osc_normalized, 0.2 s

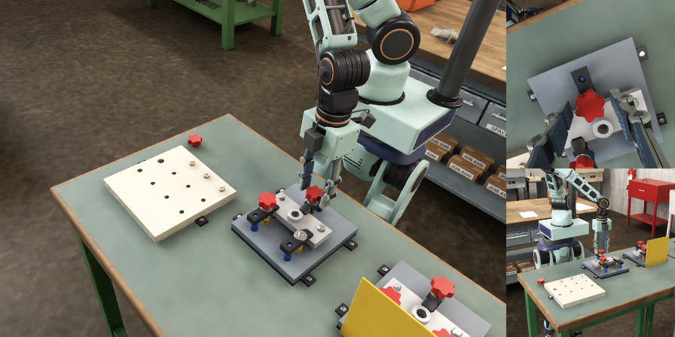R 357 95 966, 0 0 -100, 12 99 0, 53. Base. Camera 907 434 1543, -55 -53 -65, -73 68 7

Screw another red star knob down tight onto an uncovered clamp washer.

[0.000, 0.000, 0.000, -0.001, 0.000, 0.719, 0.23, 0.000, 0.000, 0.000]
